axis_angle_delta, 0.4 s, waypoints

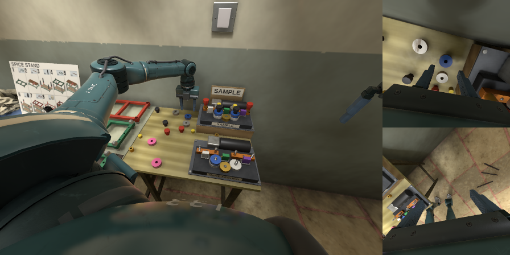R 547 -194 263, 0 0 -100, 0 -100 0, 110. L 554 395 74, 0 0 -100, 44 -90 0, 55. Base. Camera 97 48 479, 59 42 -69, 58 -81 0

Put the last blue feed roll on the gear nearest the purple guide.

right position: 0.0 0.0 0.0
left position: 0.4 0.5 -5.7; rotation: 0.30 -0.39 -0.87 0.7
